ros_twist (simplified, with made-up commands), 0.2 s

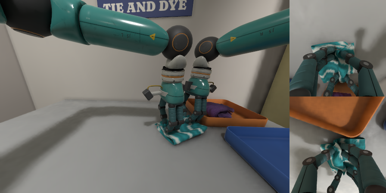R 539 -119 27, -2 14 -99, -92 -40 -3, 14, tips 0 -16 145, 12 15 146, -12 15 147. L 483 -36 28, 11 0 -99, 91 39 11, 15, tips 0 16 146, 12 -16 147, -12 -16 147. Base. Head 6 17. Camera 195 9 209, 95 10 -29, 10 -99 0

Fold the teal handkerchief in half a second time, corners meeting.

right_twist: {linear: {x: 0.000, y: -0.001, z: 0.011}, angular: {x: 0.00, y: 0.00, z: 0.00}}
right_gripper: {position: 0.024}
right_thumb: {thumb_x: 0.000, thumb_y: -0.019, thumb_z: 0.000}
right_index: {index_x: 0.000, index_y: 0.021, index_z: 0.000}
right_middle: {middle_x: 0.000, middle_y: 0.019, middle_z: 0.000}
left_twist: {linear: {x: 0.001, y: 0.000, z: 0.011}, angular: {x: 0.00, y: 0.00, z: 0.00}}
left_gripper: {position: 0.024}
left_thumb: {thumb_x: 0.000, thumb_y: 0.019, thumb_z: 0.000}
left_index: {index_x: 0.000, index_y: -0.019, index_z: 0.000}
left_middle: {middle_x: 0.000, middle_y: -0.019, middle_z: 0.000}
cmd_vel: {linear: {x: 0.000, y: 0.000}, angular: {z: 0.00}}
head: {pan: 0.00, tilt: 0.00}
